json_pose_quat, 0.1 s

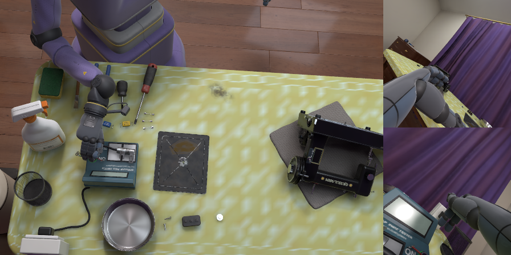R 496 -505 100, 37 -60 -71, 39 -59 71, 0, tips 44 84 66, 26 42 107, 7 42 107. L 439 205 163, 26 -96 -4, -94 -25 -22, 83, tips 17 11 104, 26 -92 107, 7 -92 107. Camera 884 -592 1302, -20 28 -94, 68 73 7
{"right": {"position": [0.496, -0.505, 0.100], "rotation": [0.369, 0.886, 0.263, 0.100], "gripper": 0.000, "thumb": [0.044, 0.084, 0.066], "index": [0.026, 0.042, 0.107], "middle": [0.007, 0.042, 0.107]}, "left": {"position": [0.439, 0.205, 0.163], "rotation": [0.356, 0.521, -0.501, 0.593], "gripper": 0.083, "thumb": [0.017, 0.011, 0.104], "index": [0.026, -0.092, 0.107], "middle": [0.007, -0.092, 0.107]}}

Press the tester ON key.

{"right": {"position": [0.495, -0.505, 0.098], "rotation": [0.373, 0.881, 0.276, 0.089], "thumb": [0.045, 0.085, 0.067], "index": [0.026, 0.041, 0.107], "middle": [0.007, 0.041, 0.107]}, "left": {"position": [0.439, 0.206, 0.163], "rotation": [0.355, 0.520, -0.501, 0.593]}}
